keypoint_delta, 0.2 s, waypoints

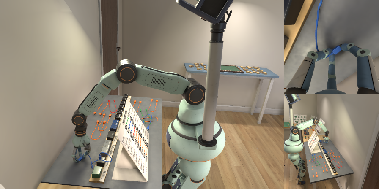R -310 827 950, -2 100 -6, -100 -2 -6, 20, tips 0 -8 147, 31 19 147, -8 6 148. Base. Camera 843, 2 41 91, 100 -4 0

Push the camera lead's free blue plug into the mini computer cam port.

R509503519479497465489492466t500502499i500500500m502499499 B500500500
